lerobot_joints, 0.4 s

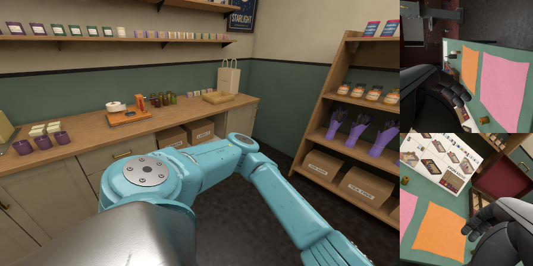R joints 99 97 -69 136 -100 84 -131, 358 -391 345, 1 -1 -100, 99 -17 1, 52, tips 15 13 124, 21 80 125, 4 80 125. L joints 76 33 -89 134 27 -63 5, 401 -2 202, 67 0 -74, 0 100 0, 56, tips 15 -11 125, 21 -82 125, 4 -82 125. Torso joints 373. Base. Head 70 30. Camera 78 86 614, 30 81 -50, 94 -34 0
{"right_j1.pos": 99.5, "right_j2.pos": 96.7, "right_j3.pos": -68.6, "right_j4.pos": 135.9, "right_j5.pos": -100.0, "right_j6.pos": 84.1, "right_j7.pos": -131.5, "right_grip.pos": 55, "right_thumb_x.pos": 15.0, "right_thumb_y.pos": 12.9, "right_thumb_z.pos": 124.3, "right_index_x.pos": 21.0, "right_index_y.pos": 80.3, "right_index_z.pos": 125.0, "right_middle_x.pos": 3.7, "right_middle_y.pos": 80.2, "right_middle_z.pos": 125.4, "left_j1.pos": 75.5, "left_j2.pos": 32.9, "left_j3.pos": -88.8, "left_j4.pos": 133.6, "left_j5.pos": 27.1, "left_j6.pos": -62.9, "left_j7.pos": 4.9, "left_grip.pos": 58, "left_thumb_x.pos": 15.1, "left_thumb_y.pos": -11.0, "left_thumb_z.pos": 124.6, "left_index_x.pos": 20.9, "left_index_y.pos": -81.8, "left_index_z.pos": 125.2, "left_middle_x.pos": 4.4, "left_middle_y.pos": -81.9, "left_middle_z.pos": 124.8, "t1.pos": 372.7, "forward.pos": 0.0, "left.pos": 0.0, "turn_left.pos": 0.0, "pan.pos": 70.0, "tilt.pos": 30.1}

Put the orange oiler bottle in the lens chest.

{"right_j1.pos": 99.5, "right_j2.pos": 96.9, "right_j3.pos": -68.7, "right_j4.pos": 135.8, "right_j5.pos": -99.9, "right_j6.pos": 83.9, "right_j7.pos": -131.7, "right_grip.pos": 55, "right_thumb_x.pos": 15.0, "right_thumb_y.pos": 12.9, "right_thumb_z.pos": 124.3, "right_index_x.pos": 21.0, "right_index_y.pos": 80.4, "right_index_z.pos": 124.9, "right_middle_x.pos": 3.7, "right_middle_y.pos": 80.1, "right_middle_z.pos": 125.4, "left_j1.pos": 75.6, "left_j2.pos": 32.6, "left_j3.pos": -88.8, "left_j4.pos": 133.5, "left_j5.pos": 27.1, "left_j6.pos": -63.1, "left_j7.pos": 4.9, "left_grip.pos": 59, "left_thumb_x.pos": 15.1, "left_thumb_y.pos": -11.2, "left_thumb_z.pos": 123.8, "left_index_x.pos": 20.9, "left_index_y.pos": -82.0, "left_index_z.pos": 125.3, "left_middle_x.pos": 4.4, "left_middle_y.pos": -81.8, "left_middle_z.pos": 124.8, "t1.pos": 372.7, "forward.pos": -3.6, "left.pos": 18.6, "turn_left.pos": -0.3, "pan.pos": 70.0, "tilt.pos": 30.1}
